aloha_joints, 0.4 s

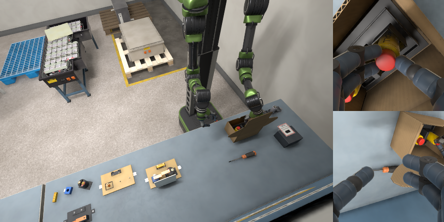R joints 19 7 117 -3 -102 -118, 517 -301 247, 20 49 -85, -29 86 42, 34, tips 0 -26 145, 12 25 147, -12 25 147. L joints -28 20 75 -33 -79 -113, 578 15 97, -5 -4 -100, 80 60 -7, 15, tips 0 15 144, 12 -16 146, -12 -17 147. Torso joints 783. Base. Camera 957 -722 1196, -56 17 -82, 38 92 -7
[-0.485, 0.350, 1.302, -0.575, -1.377, -1.975, 0.12, 0.000, 0.015, 0.144, 0.012, -0.016, 0.146, -0.012, -0.017, 0.147, 0.333, 0.129, 2.037, -0.057, -1.773, -2.063, 0.27, 0.000, -0.026, 0.145, 0.012, 0.025, 0.147, -0.012, 0.025, 0.147, 0.783, 0.000, 0.000, 0.000]

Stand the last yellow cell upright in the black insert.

[-0.486, 0.349, 1.297, -0.576, -1.370, -1.970, 0.18, 0.000, 0.020, 0.145, 0.012, -0.021, 0.146, -0.012, -0.022, 0.147, 0.333, 0.129, 2.037, -0.057, -1.773, -2.063, 0.27, 0.000, -0.026, 0.145, 0.012, 0.025, 0.147, -0.012, 0.025, 0.147, 0.783, 0.000, 0.000, 0.000]
